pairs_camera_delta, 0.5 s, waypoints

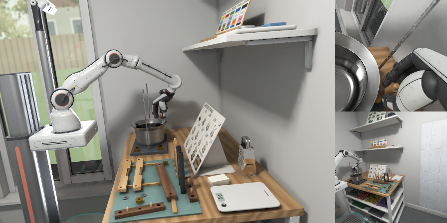R -49 55 1731, 5 98 17, -71 -8 70, 14, tips 21 48 176, 35 83 178, 8 84 177, -15 61 79, -31 60 73. Base. Camera 554, -8 -97 -21

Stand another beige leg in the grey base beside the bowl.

position x=+0 y=+1 z=+0 rotation rx=-0.1 ry=+0.0 rz=+0.0 grip=+20 thumb thumb_x=+0 thumb_y=-9 thumb_z=+0 index index_x=-1 index_y=+12 index_z=+0 middle middle_x=+1 middle_y=+11 middle_z=+1 ring ring_x=+0 ring_y=-2 ring_z=+7 little little_x=+2 little_y=-4 little_z=+10 | base forward=+0 left=+0 turn_left=+0.0
